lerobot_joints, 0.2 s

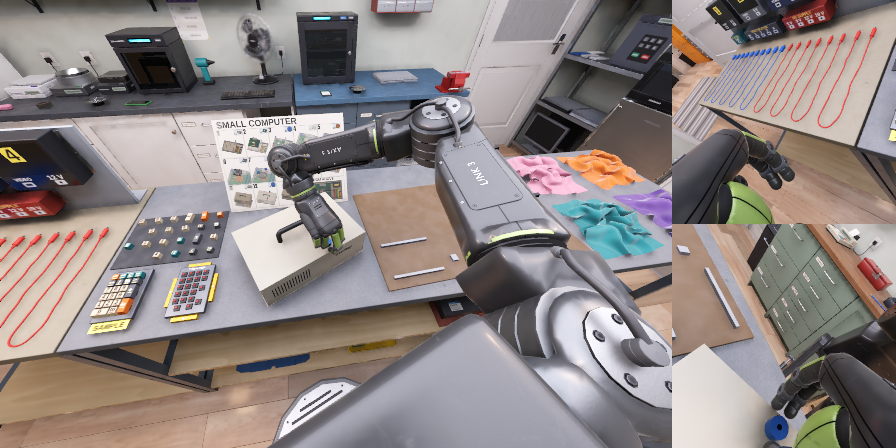R joints 99 28 -114 85 -58 101 36, 413 -181 114, 0 1 -100, -96 -27 0, 28, tips 15 25 124, 24 68 125, 6 68 125, -10 40 64, -22 39 60. L joints 125 104 -107 130 62 -89 58, 346 470 218, 0 0 -100, -82 -57 0, 39, tips 15 -20 124, 23 -74 126, 6 -74 125, -10 -40 66, -21 -39 60. Torso joints 464. Base. Head -28 48. Camera 92 -35 571, 59 -31 -74, -47 -88 0
{"right_j1.pos": 98.9, "right_j2.pos": 28.5, "right_j3.pos": -113.6, "right_j4.pos": 85.1, "right_j5.pos": -57.7, "right_j6.pos": 101.2, "right_j7.pos": 36.2, "right_grip.pos": 29, "right_thumb_x.pos": 14.9, "right_thumb_y.pos": 25.5, "right_thumb_z.pos": 124.3, "right_index_x.pos": 23.6, "right_index_y.pos": 67.9, "right_index_z.pos": 125.4, "right_middle_x.pos": 6.0, "right_middle_y.pos": 68.3, "right_middle_z.pos": 125.0, "right_ring_x.pos": -9.9, "right_ring_y.pos": 39.9, "right_ring_z.pos": 64.2, "right_little_x.pos": -21.7, "right_little_y.pos": 39.4, "right_little_z.pos": 59.5, "left_j1.pos": 125.0, "left_j2.pos": 104.4, "left_j3.pos": -107.3, "left_j4.pos": 130.0, "left_j5.pos": 62.0, "left_j6.pos": -89.1, "left_j7.pos": 57.5, "left_grip.pos": 41, "left_thumb_x.pos": 14.9, "left_thumb_y.pos": -19.7, "left_thumb_z.pos": 124.1, "left_index_x.pos": 23.2, "left_index_y.pos": -74.0, "left_index_z.pos": 125.7, "left_middle_x.pos": 5.8, "left_middle_y.pos": -74.4, "left_middle_z.pos": 125.5, "left_ring_x.pos": -9.9, "left_ring_y.pos": -39.9, "left_ring_z.pos": 65.9, "left_little_x.pos": -21.4, "left_little_y.pos": -39.2, "left_little_z.pos": 59.5, "t1.pos": 463.7, "forward.pos": 0.0, "left.pos": 0.0, "turn_left.pos": 0.0, "pan.pos": -27.9, "tilt.pos": 47.9}

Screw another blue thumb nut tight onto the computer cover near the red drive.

{"right_j1.pos": 100.9, "right_j2.pos": 24.9, "right_j3.pos": -115.8, "right_j4.pos": 90.9, "right_j5.pos": -67.8, "right_j6.pos": 103.8, "right_j7.pos": 18.9, "right_grip.pos": 29, "right_thumb_x.pos": 15.0, "right_thumb_y.pos": 25.3, "right_thumb_z.pos": 124.3, "right_index_x.pos": 23.6, "right_index_y.pos": 67.7, "right_index_z.pos": 125.4, "right_middle_x.pos": 6.0, "right_middle_y.pos": 68.4, "right_middle_z.pos": 125.1, "right_ring_x.pos": -9.9, "right_ring_y.pos": 39.9, "right_ring_z.pos": 65.9, "right_little_x.pos": -21.4, "right_little_y.pos": 39.5, "right_little_z.pos": 59.8, "left_j1.pos": 124.8, "left_j2.pos": 104.5, "left_j3.pos": -107.6, "left_j4.pos": 130.2, "left_j5.pos": 61.8, "left_j6.pos": -88.8, "left_j7.pos": 57.7, "left_grip.pos": 41, "left_thumb_x.pos": 15.0, "left_thumb_y.pos": -19.5, "left_thumb_z.pos": 124.1, "left_index_x.pos": 23.2, "left_index_y.pos": -73.9, "left_index_z.pos": 125.7, "left_middle_x.pos": 5.9, "left_middle_y.pos": -74.3, "left_middle_z.pos": 125.5, "left_ring_x.pos": -10.0, "left_ring_y.pos": -40.7, "left_ring_z.pos": 65.2, "left_little_x.pos": -21.0, "left_little_y.pos": -39.3, "left_little_z.pos": 59.0, "t1.pos": 465.4, "forward.pos": 0.0, "left.pos": 0.1, "turn_left.pos": 0.0, "pan.pos": -27.9, "tilt.pos": 47.9}
